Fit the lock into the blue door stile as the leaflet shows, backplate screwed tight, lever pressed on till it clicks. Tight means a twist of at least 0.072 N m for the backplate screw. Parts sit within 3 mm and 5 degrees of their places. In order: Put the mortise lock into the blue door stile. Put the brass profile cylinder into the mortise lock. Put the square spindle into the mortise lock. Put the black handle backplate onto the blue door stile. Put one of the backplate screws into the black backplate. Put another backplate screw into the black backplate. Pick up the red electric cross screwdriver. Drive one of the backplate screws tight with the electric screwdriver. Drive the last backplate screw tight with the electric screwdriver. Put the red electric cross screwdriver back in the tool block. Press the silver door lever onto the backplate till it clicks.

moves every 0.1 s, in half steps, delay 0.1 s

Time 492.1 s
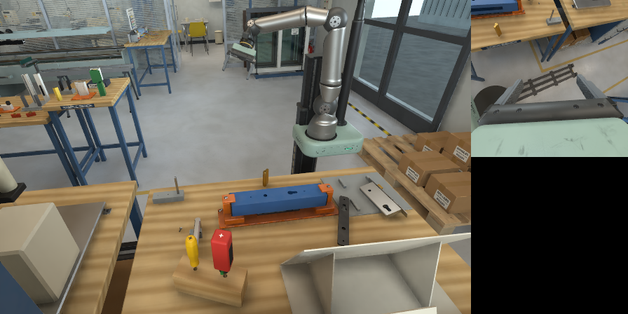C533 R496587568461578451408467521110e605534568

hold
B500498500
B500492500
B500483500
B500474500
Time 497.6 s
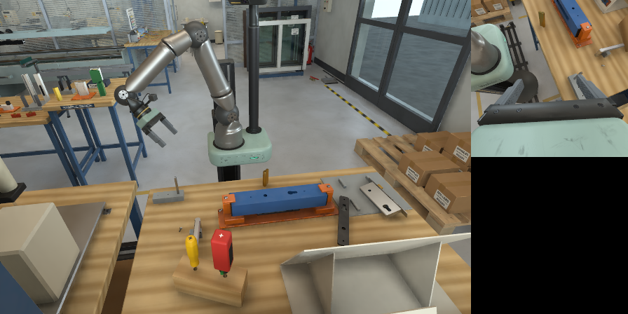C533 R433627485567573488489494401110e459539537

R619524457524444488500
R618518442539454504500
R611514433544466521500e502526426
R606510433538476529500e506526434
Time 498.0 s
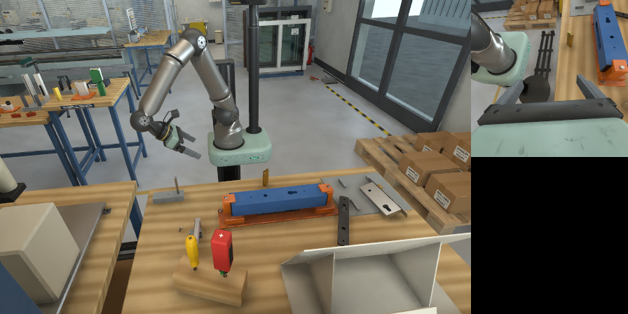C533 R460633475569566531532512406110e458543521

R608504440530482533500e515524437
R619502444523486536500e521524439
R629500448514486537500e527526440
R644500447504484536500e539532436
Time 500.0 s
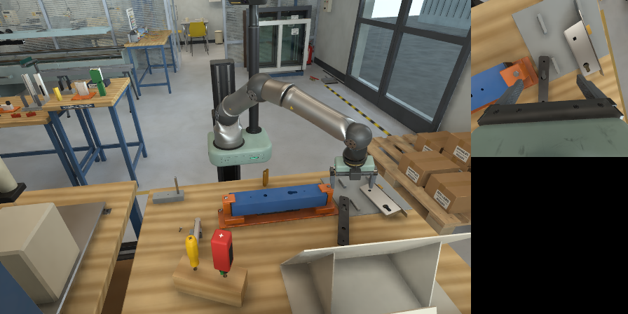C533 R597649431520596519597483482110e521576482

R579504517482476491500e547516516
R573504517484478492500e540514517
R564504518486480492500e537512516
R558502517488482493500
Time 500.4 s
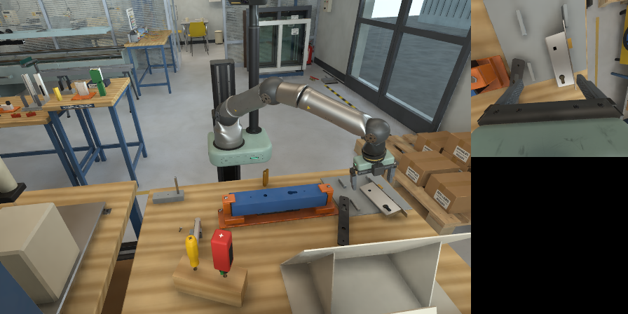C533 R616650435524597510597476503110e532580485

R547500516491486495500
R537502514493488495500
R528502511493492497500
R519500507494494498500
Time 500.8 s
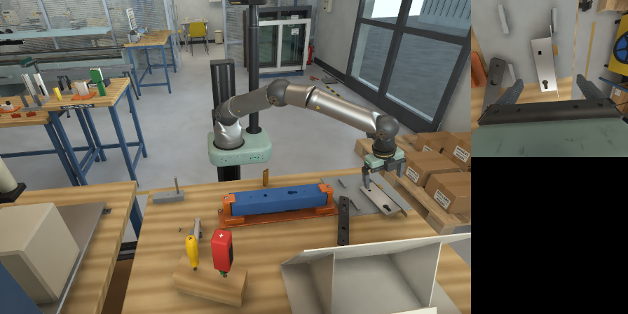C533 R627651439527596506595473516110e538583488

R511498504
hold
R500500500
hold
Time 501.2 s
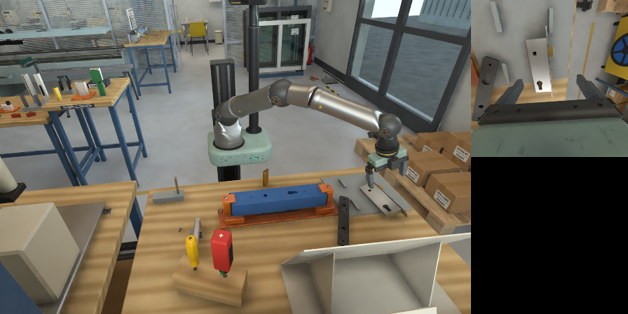C533 R629651440528596504594472520110e540583489

hold
R500500500500500500460
R500500500500500500460
R500500500500500500460
R500500500500500500460
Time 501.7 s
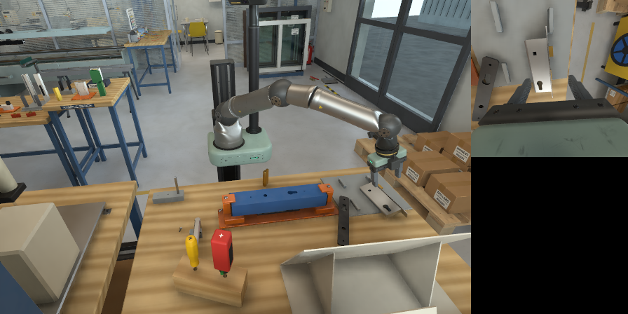C533 R629651440528596504594472520070e540583489

R500500500500500500461
hold
hold
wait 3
R506518502
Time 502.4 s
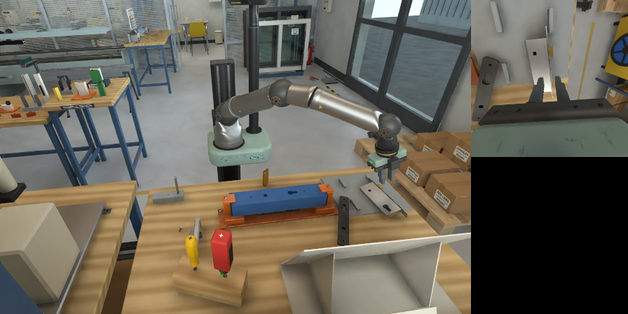C533 R629651440528596504594472520022e540583489

R511536504
R515552506
R517558506501500498500
R516552504
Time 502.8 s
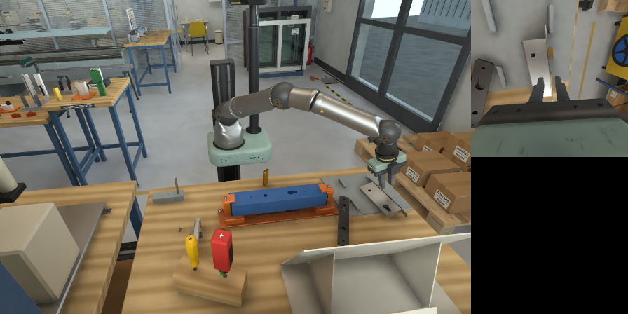C533 R631658440527596505594472520022e542587488

R512540502
R508526501
R504518500
hold
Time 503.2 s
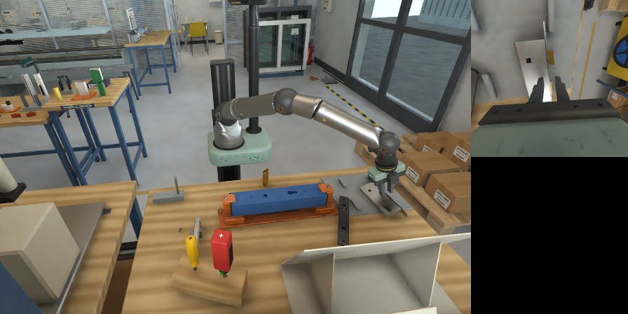C533 R634667441528596505594471520022e544592487

R500502500
hold
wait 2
R500502500500500500478
hold
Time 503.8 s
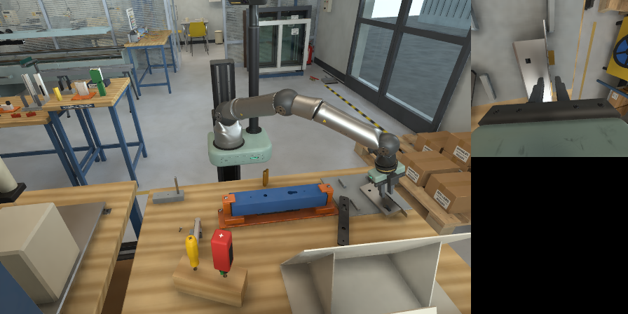C533 R634668441528596505594471520022e544592487

hold
hold
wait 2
R500482500
R495462502499498502500
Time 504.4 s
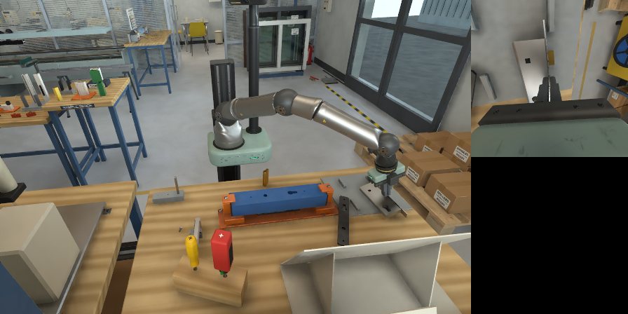C533 R634668441528596505594471519003e544592487

R476438506499490502500
R453426510499480504500
R429432514498472506500
R411444520496466509500
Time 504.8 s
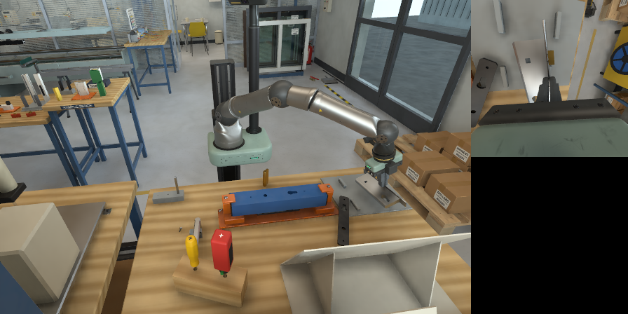C533 R627655443526596507592473530003e540584488

R402456521496462509500
R400462520496462509500
R399466519496462509500
R399470519495460509500
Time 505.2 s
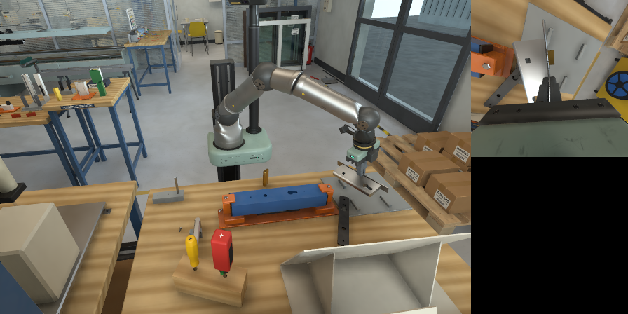C533 R606646447517598510581480555003e525568491

R399474519495458509500
R396476521495458509500
R396480521493460508500
R397484519491460507500
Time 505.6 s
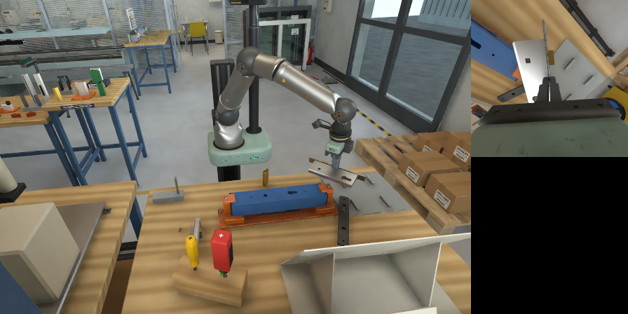C533 R583641452509599509560487579003e511556497

R397488519491458507500
R397490519492458505500
R397494519492460505500
R399500518490460505500
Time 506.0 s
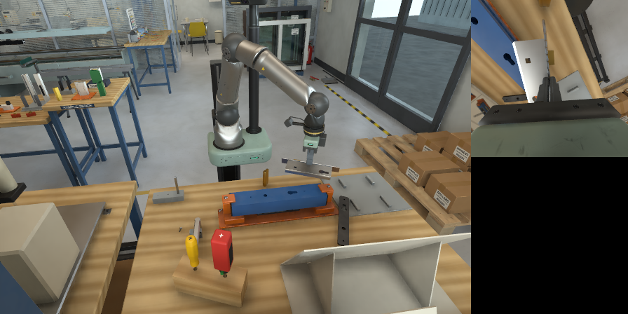C533 R560639456503600504533495594003e498546508

R399508518490460503500
R401516518490462503500
R408534517490464503500
R420552515492468503500
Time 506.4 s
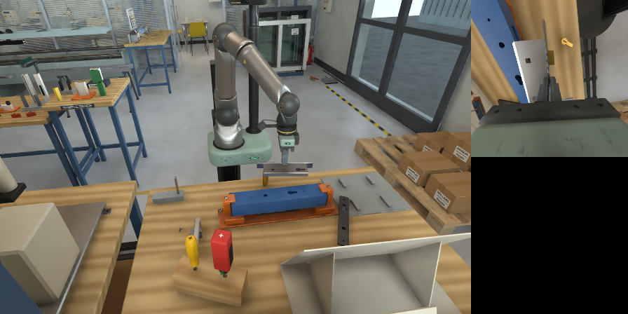C533 R538643460501600497503503600003e489539521

R448566508495478502500
R475570503496490500500
R493558502498496499500
R499538502
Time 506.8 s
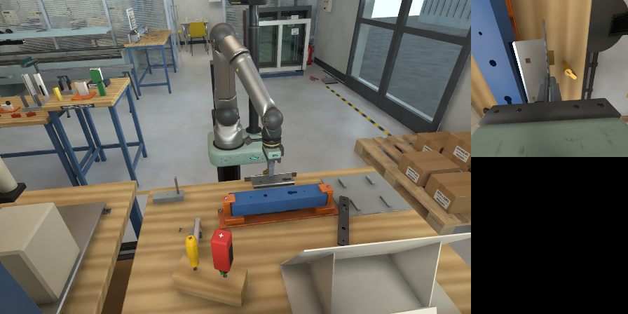C533 R528658462501600494489506599003e487539521

R500516500
R502502501
hold
hold
hold
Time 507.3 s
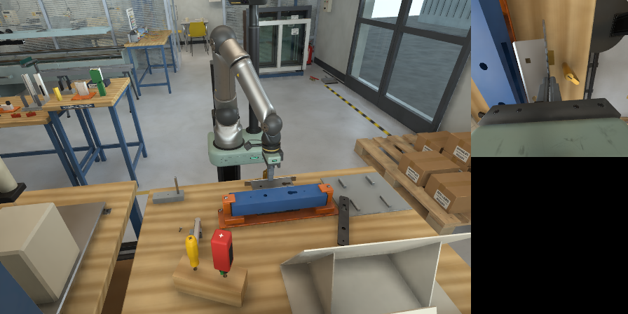C533 R528662462501600494488506599003e487541517

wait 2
R500494489500500500500
R501494479502500501500e491508479
R502496477e491510478
R503496482e499506487
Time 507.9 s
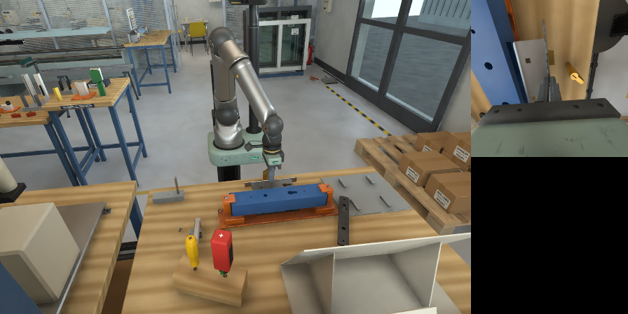C533 R528661459501600495488505599003e486542514

R504494484e502506490
R503496482e500506489
R502498473e500510483
R504496467e501512479
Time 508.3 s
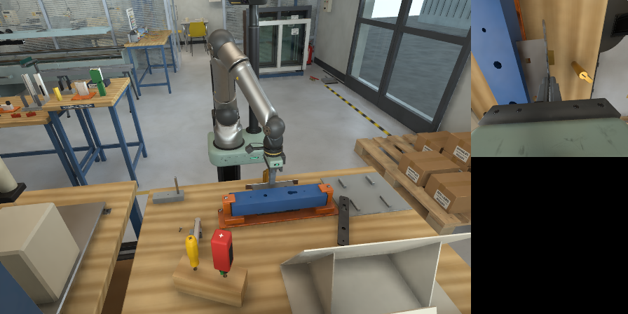C533 R529661455501600495488505599003e485543511

R504496467
R502498471
R503498482
hold
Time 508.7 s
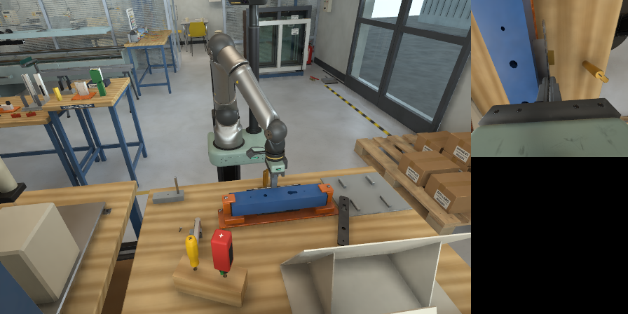C533 R530661448501600495489505599003e485546506

R500496500
hold
hold
R500500500500500500510
hold
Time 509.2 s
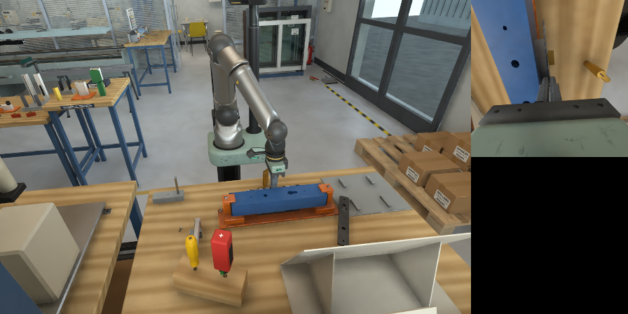C533 R530661447501600495488505599004e485546506

hold
hold
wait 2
R500488506
R500480513502500501500
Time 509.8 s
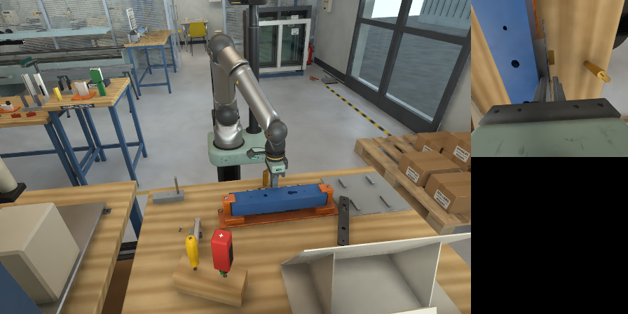C533 R530661447501600495488505599013e485546506

R497488525506502500500
R495502530508502501500
R498514516
R501520498502500501500
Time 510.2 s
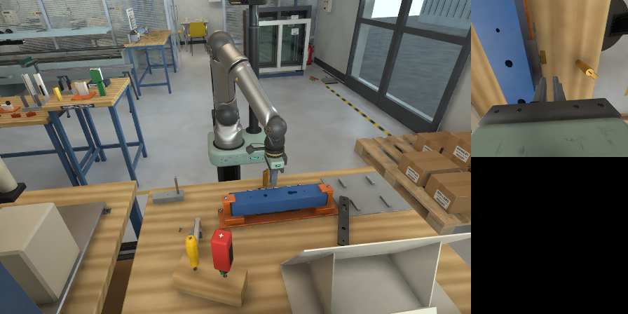C533 R529659452500600499489501599013e485544509

R501514481
R501504475
R503500475
R503500480
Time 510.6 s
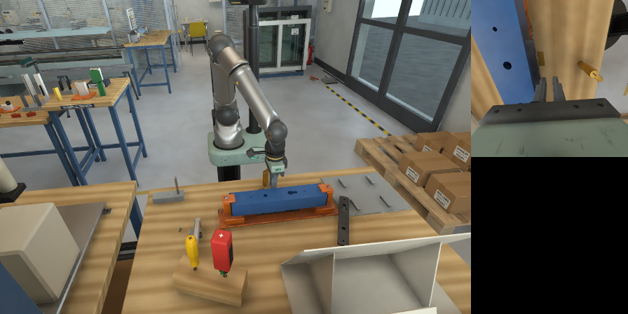C533 R529662450500600500489500599012e485547505

hold
hold
hold
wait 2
R500482506500500500527
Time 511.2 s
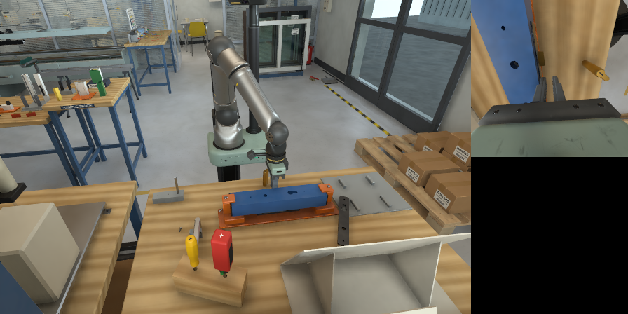C533 R530662448500600500489500599012e485547503

R499464515500498500500
R499448521498492506500
R498436516495486513500
R497458537494472528500
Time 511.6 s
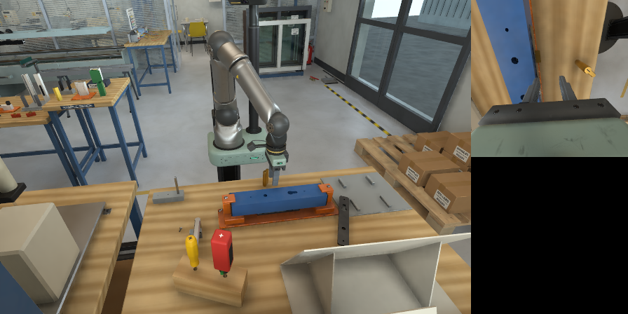C533 R529653451497600499485500599039e485544509

R495480552490460537500
R497490559486454542500
R496492561482454542500
R500496558477454538500
